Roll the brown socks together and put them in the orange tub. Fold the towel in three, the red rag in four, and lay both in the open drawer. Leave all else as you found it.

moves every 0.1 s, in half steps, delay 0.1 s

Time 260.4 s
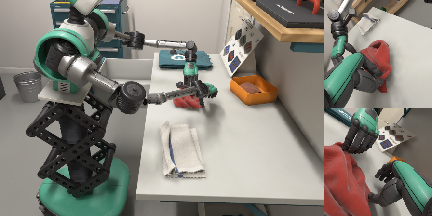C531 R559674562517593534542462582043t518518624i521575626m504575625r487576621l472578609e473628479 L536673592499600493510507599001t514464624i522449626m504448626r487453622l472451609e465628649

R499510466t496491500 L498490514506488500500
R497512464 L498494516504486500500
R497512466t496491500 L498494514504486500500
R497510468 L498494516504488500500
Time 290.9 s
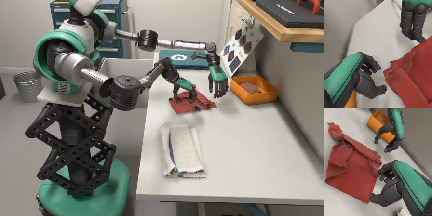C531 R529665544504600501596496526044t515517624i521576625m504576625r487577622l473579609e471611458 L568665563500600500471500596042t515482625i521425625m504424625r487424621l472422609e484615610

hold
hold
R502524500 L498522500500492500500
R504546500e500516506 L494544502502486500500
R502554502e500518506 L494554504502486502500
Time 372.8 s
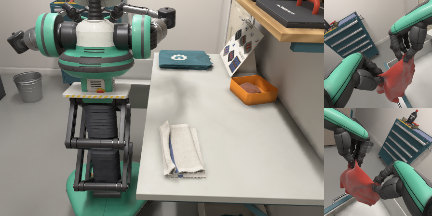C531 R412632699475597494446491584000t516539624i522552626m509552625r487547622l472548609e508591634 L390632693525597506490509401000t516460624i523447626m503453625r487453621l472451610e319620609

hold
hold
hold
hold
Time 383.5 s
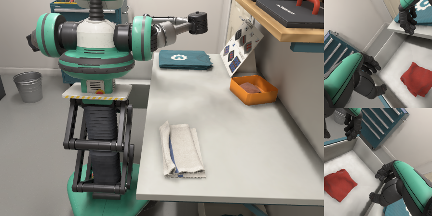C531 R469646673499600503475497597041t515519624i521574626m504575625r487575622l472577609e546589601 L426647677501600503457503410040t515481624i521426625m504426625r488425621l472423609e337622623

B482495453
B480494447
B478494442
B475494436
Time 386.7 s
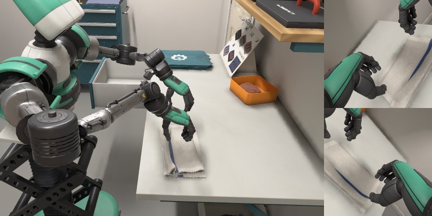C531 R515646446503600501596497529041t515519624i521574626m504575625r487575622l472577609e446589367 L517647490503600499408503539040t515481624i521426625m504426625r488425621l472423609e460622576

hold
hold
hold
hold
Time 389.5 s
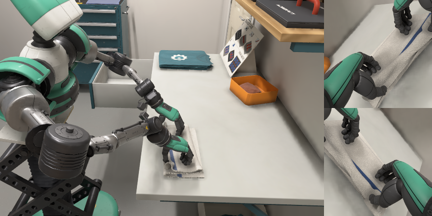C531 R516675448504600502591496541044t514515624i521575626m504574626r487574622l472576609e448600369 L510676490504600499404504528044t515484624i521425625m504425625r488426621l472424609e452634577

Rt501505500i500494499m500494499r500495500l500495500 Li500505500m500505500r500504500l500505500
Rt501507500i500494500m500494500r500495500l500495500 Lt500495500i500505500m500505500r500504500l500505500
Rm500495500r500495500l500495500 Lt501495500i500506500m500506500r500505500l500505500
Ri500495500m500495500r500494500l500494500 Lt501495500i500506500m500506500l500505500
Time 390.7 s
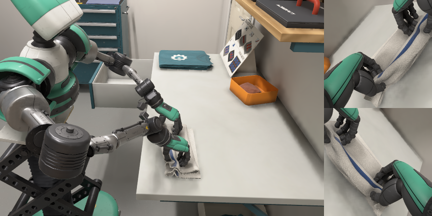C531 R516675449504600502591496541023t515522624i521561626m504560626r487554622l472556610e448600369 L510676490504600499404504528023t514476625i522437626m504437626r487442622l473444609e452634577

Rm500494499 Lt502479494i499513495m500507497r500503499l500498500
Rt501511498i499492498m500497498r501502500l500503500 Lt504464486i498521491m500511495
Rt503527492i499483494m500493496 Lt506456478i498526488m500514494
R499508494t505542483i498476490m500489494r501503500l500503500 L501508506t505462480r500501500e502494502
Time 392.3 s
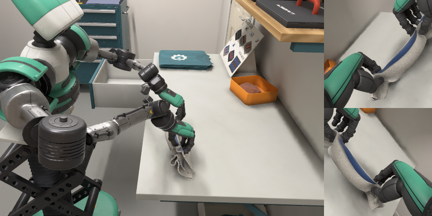C531 R520660448503600502591496541006t518534624i522557627m505554627r487547622l473549610e448593369 L514660490504600499404504528004t517462623i522441627m506444626r487450622l473450610e456629576

Rt503543477 Lm499516492
Ri496467484m503481490 Lt504460477i496531485
Lm501516492
Rt504544476 Lt505459476i496532485
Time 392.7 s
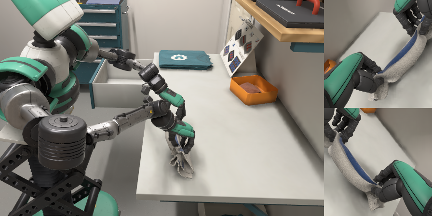C531 R520660449503600502591496541006t518534624i522556627m502553628r487547622l473549610e448593369 L514660490504600499404504528004t517462623i522442627m502445626r487451623l473451610e457628576

hold
hold
hold
hold
R493460509498502500500 L497460516
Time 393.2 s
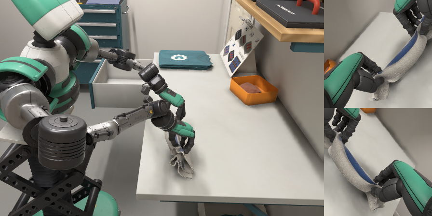C531 R520660448503600502591496541006t518533624i522556627m502553628r487547622l473549610e448593369 L514660490504600499404504528003t518462623i523442628m504445626r487452623l473451610e457628576

R486420521498504500500 L497420530500502500500e504462522
R480398530498506500500 L495396539500504500500e504450528
R478400530 L493398539500504502500e504454522
R480400530500504500500 L495398537502504502500e504456518
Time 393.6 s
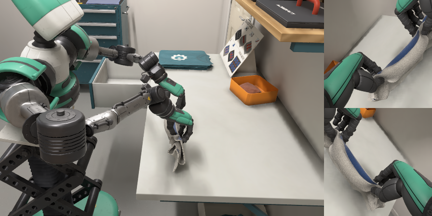C531 R517647452503600502592496539006t518533624i522556627m502553628r487547622l473549610e448589370 L514647494504600498404504529003t518462623i523442628m504445626r487452623l473451610e457623579

R482406526500504500500 L497406532502504500500
R487438515 L498438522
R492474505 L497474512
L501494506
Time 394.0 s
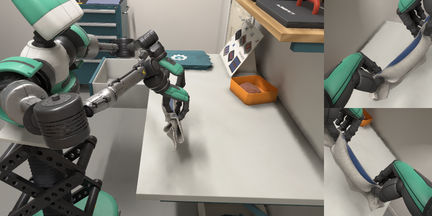C531 R514631458504600502593496537006t517533624i522556627m502553628r487547622l473549610e449582372 L513631500504600499405504531003t518462623i523442628m504445626r487452623l473451610e458616582

hold
hold
L498496504
hold
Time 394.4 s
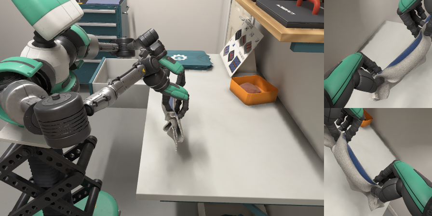C531 R514630458504600502593496537006t517533624i522556627m502553628r487547622l473549610e449582372 L513630500504600499405504532003t518462623i523442628m504445626r487452623l473451610e458616582

hold
hold
hold
hold
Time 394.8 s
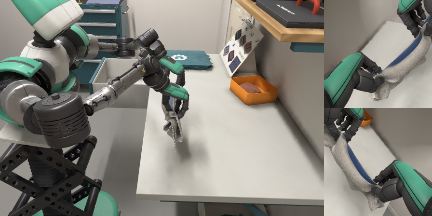C531 R514630458504600502593496537006t517533624i522556627m502553628r487547622l473549610e449582372 L513630500504600499405504532003t518462623i523442628m504445626r487452623l473451610e458615582

hold
hold
hold
hold
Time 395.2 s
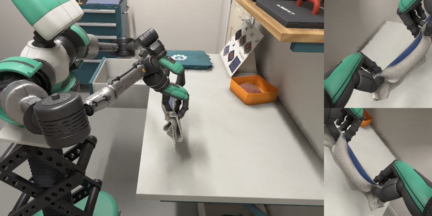C531 R514630458504600502593496537006t517533624i522556627m502553628r487547622l473549610e449582372 L513630500504600499405504532003t518462623i523442628m504445626r487452623l473451610e458615582

hold
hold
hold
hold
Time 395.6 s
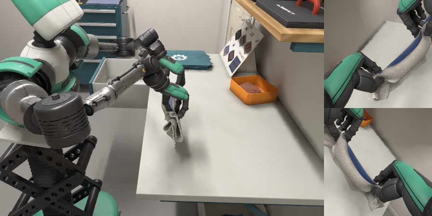C531 R514630458504600502593496537006t517533624i522556627m502553628r487547622l473549610e449582372 L513630500504600499405504532003t518462623i523442628m504445626r487452623l473451610e458615582

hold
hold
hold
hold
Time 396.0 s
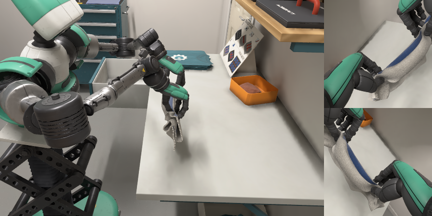C531 R514630458504600502593496537006t517533624i522556627m502553628r487547622l473549610e449582372 L513630500504600499405504532003t518462623i523442628m504445626r487452623l473451610e458615582

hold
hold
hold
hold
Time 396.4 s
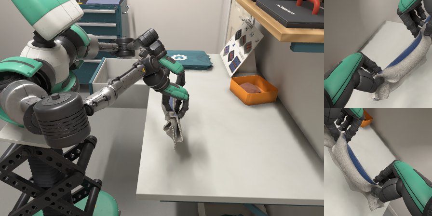C531 R514630458504600502593496537006t517533624i522556627m502553628r487547622l473549610e449582372 L513630500504600499405504532003t518462623i523442628m504445626r487452623l473451610e458615582

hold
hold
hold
B501500503
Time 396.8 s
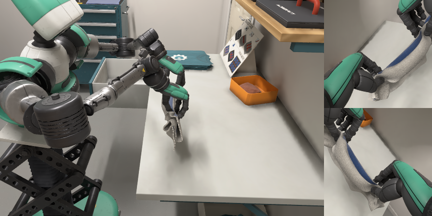C531 R514630458504600502593496537006t517533624i522556627m502553628r487547622l473549610e449582372 L513630500504600499405504532003t518462623i523442628m504445626r487452623l473451610e458615582

B503501508
B506502515
B509503522
B512504530
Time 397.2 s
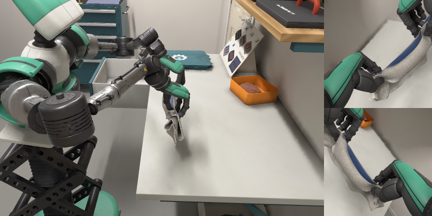C531 R515629461504600502592496539006t517533624i522556627m502553628r487547622l473549610e453582374 L513629503504600499405504530003t518462623i523442628m504445626r487452623l473451610e457615583

B515505537
B517506543
Lt504459476m501515492 B519507549
B521508555
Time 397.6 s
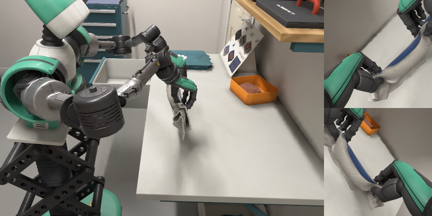C531 R522630476503600502588496548006t518533624i522556627m502553628r487547622l473549610e469582382 L516630517504600499402504520003t517462623i523442628m504445626r487452623l473451610e452615592

B524509561
Lt505458476i496533485 B526510566
B527511571
Lm505515493 B529511575
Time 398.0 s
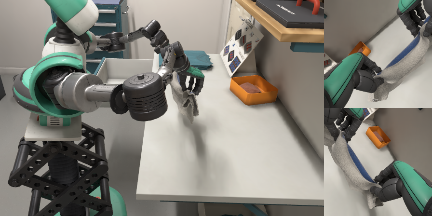C531 R530629498503600503580496560006t519534624i522556627m502552628r487547622l473549610e494582401 L517629538504600500400504506003t516462624i522442628m500446626r487452623l473451610e441615604

R499498498498502499500 Lt506457475i496533484m505516492 B530512579
B531512582
R501498498 B532513584
L496498505500500500500 B534513586
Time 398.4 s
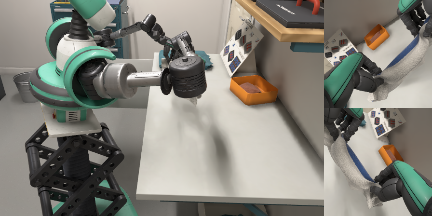C531 R534630533502600503565496576005t521534624i522556627m502551627r487547621l473549610e521582432 L514630570504600501401504484003t516463624i522443627m504445627r487451623l473451610e425615618

Lt506456475 B534514588
B534514589
B534514589
B534514589
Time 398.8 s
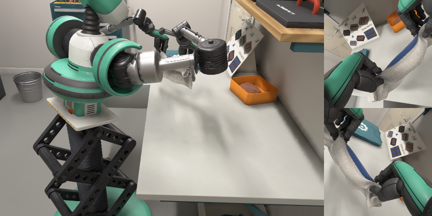C531 R531630574501600503544496590004t522534624i521556627m503550627r487547621l473549610e543582472 L502630604503600501408504460003t515463624i523444627m500446626r487451623l473451610e403616628

B534514588
B533513587
B532513585
B531512582
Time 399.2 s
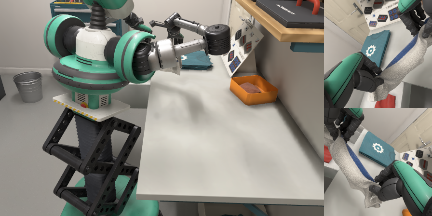C531 R514630617501600504517496598003t524535624i521556627m503549627r487547621l473549610e554582517 L478630638503600502423504436003t514463624i523444627m500446627r487450623l473451610e379616633

B530512578
B529511574
B528511570
B526509566
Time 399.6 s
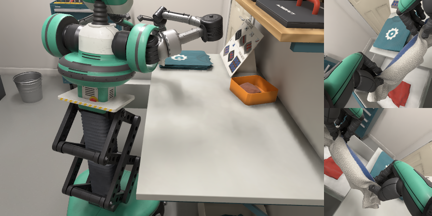C531 R495630643500600504497496600002t525535624i521556627m503548626r487547621l473549610e554582558 L455630656503600502438504422003t514463624i523444627m501446627r487450623l473451610e357616632

Lr502508496 B523509561
Rt497542476 B521508555
B519507549
L496496499 B517505543
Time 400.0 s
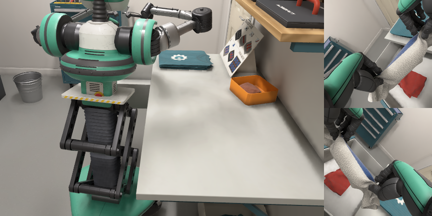C531 R471630666499600504477496597002t526536624i521556627m503548626r487547621l473549610e547582590 L429630671502600503455504411003t514463624i523444627m501446626r487452622l473451610e341616627

B514505536
B511504529
B508503522
B506502515
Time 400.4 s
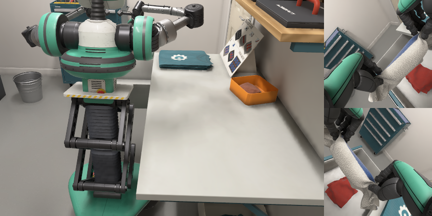C531 R458630675499600504467496594001t527536624i521556627m503547626r487547621l473549610e541582609 L416630676502600503464504407003t513463624i523444627m501446626r487452622l473451610e331616623

B503501508
hold
hold
hold
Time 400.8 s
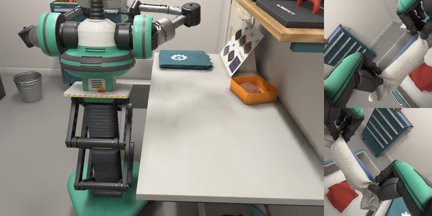C531 R452630678499600503464496593001t527536624i521556627m503547626r487547621l473549610e538582614 L410630677502600503468504405003t513463624i523444627m501446626r487452622l473451610e329616622

hold
hold
R500500500500500500500 L500500500500500500500
hold
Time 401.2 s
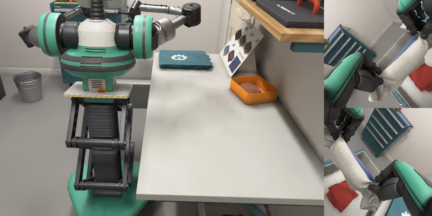C531 R452629678498600504464496593001t527536624i521556627m503547626r487547621l473549610e539582614 L411630677502600503468504405003t513463624i523444627m501446626r487452622l473451610e329616622

hold
hold
hold
hold
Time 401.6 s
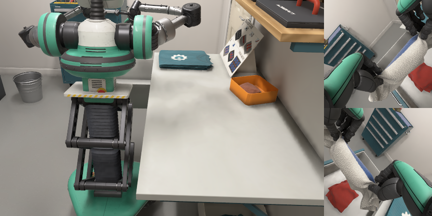C531 R452630678498600504464496593001t527536624i521556627m503547626r487547621l473549610e539582614 L411630677502600503468504405003t513463624i523444627m501446626r487452622l473451610e329616622

hold
hold
hold
hold
